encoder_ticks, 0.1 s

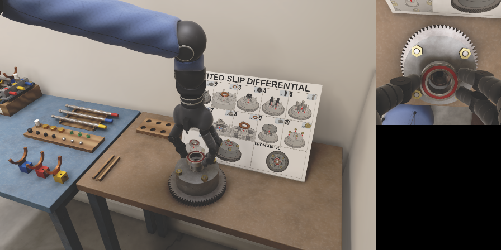R joints 112 5 105 104 68 17 -75, 563 -735 923, 0 0 -100, -58 -81 0, 50, tips 0 -36 176, 15 36 178, -15 36 178. Torso joints 618. Base. Camera -131 -588 1524, 81 -15 -57, -22 -97 -6
3324,2107,3242,3237,2818,2237,1197,50,0,-36,176,15,36,178,-15,36,178,618,0,0,2048

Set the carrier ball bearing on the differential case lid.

3321,2107,3243,3239,2817,2233,1196,35,0,-22,173,15,25,175,-15,23,175,618,0,0,2048
